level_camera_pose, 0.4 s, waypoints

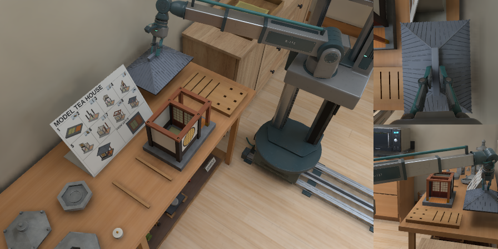R -160 978 1248, -23 91 -35, -83 0 55, 16. Base. Camera 1182, 0 78 63, 100 0 0
R460744562477591465417500555016 B500500500

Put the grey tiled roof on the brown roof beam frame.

R466722558477591465417500555000
